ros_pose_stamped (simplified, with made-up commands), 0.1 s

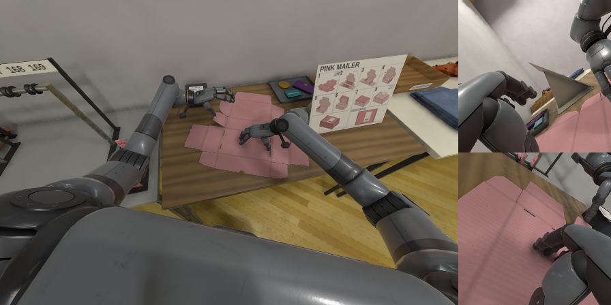R 533 -17 793, 1 6 -100, 14 99 6, 96, tips 17 -23 117, 29 106 123, 6 110 124, -18 107 121. L 658 154 882, 25 -66 -70, -23 67 -71, 96, tips 15 18 120, 29 -105 124, 6 -108 125, -18 -108 121. Base. Head 12 58. Camera 112 16 1371, 52 10 -85, 20 -98 0
right_pose: {position: {x: 0.5329, y: -0.0170, z: 0.7934}, orientation: {x: 0.070, y: 0.997, z: 0.031, w: 0.004}}
right_gripper: {position: 0.0960}
right_thumb: {thumb_x: 0.0165, thumb_y: -0.0225, thumb_z: 0.1173}
right_index: {index_x: 0.0291, index_y: 0.1063, index_z: 0.1233}
right_middle: {middle_x: 0.0056, middle_y: 0.1100, middle_z: 0.1237}
right_ring: {ring_x: -0.0180, ring_y: 0.1073, ring_z: 0.1212}
left_pose: {position: {x: 0.6578, y: 0.1542, z: 0.8820}, orientation: {x: -0.156, y: 0.910, z: -0.377, w: 0.075}}
left_gripper: {position: 0.0960}
left_thumb: {thumb_x: 0.0152, thumb_y: 0.0178, thumb_z: 0.1199}
left_index: {index_x: 0.0290, index_y: -0.1050, index_z: 0.1238}
left_middle: {middle_x: 0.0056, middle_y: -0.1077, middle_z: 0.1250}
left_ring: {ring_x: -0.0180, ring_y: -0.1076, ring_z: 0.1208}
base: {forward: 0.0000, left: 0.0000, turn_left: 0.000}
head: {pan: 0.202, tilt: 1.012}

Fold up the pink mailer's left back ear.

right_pose: {position: {x: 0.5311, y: -0.0192, z: 0.7724}, orientation: {x: 0.068, y: 0.997, z: 0.031, w: -0.008}}
right_thumb: {thumb_x: 0.0156, thumb_y: -0.0142, thumb_z: 0.1206}
right_index: {index_x: 0.0294, index_y: 0.1063, index_z: 0.1237}
right_middle: {middle_x: 0.0056, middle_y: 0.1055, middle_z: 0.1254}
left_pose: {position: {x: 0.6602, y: 0.1293, z: 0.8896}, orientation: {x: -0.162, y: 0.904, z: -0.388, w: 0.069}}
left_gripper: {position: 0.0938}
left_thumb: {thumb_x: 0.0251, thumb_y: 0.0039, thumb_z: 0.1238}
left_index: {index_x: 0.0292, index_y: -0.1066, index_z: 0.1236}
left_middle: {middle_x: 0.0056, middle_y: -0.1076, middle_z: 0.1250}
left_ring: {ring_x: -0.0182, ring_y: -0.1074, ring_z: 0.1209}
